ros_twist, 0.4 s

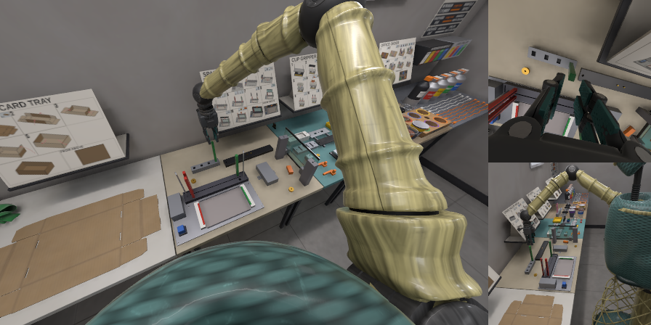R 800 23 222, 0 0 -100, 24 -97 0, 28. Base. Head -11 48. Camera 127 -15 761, 65 -13 -75, -19 -98 0

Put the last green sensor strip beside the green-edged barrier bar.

twist: {linear: {x: -0.001, y: 0.000, z: -0.063}, angular: {x: 0.00, y: 0.00, z: 0.00}}
gripper: {position: 0.028}
cmd_vel: {linear: {x: 0.000, y: 0.000}, angular: {z: 0.000}}
head: {pan: 0.00, tilt: 0.00}
